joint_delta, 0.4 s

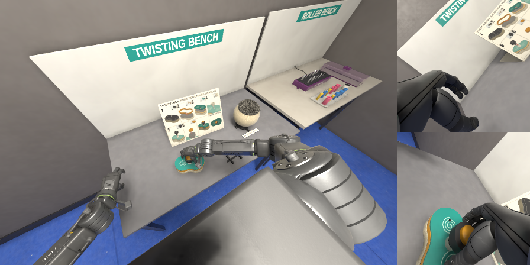R joints 22 49 -61 102 29 -38 25, 436 -171 102, 0 0 -100, 84 54 0, 72, tips 12 -3 105, 18 81 105, 3 82 105, -10 82 102, -23 82 89. L joints 16 51 -59 116 -21 -42 69, 469 149 191, 43 -7 -90, -84 32 -43, 41, tips 12 -12 104, 20 -66 106, 5 -67 105, -8 -34 55, -18 -33 50. Torso joints 927. Base. Head -31 52. Camera 117 -39 790, 53 -32 -79, -52 -85 0

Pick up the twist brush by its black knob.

R484467493433477545489499t500500500m500501500r500500500l500501500 L500500500500500500500501i500500500m499500500r500500500l500500499 B500500500 E500500
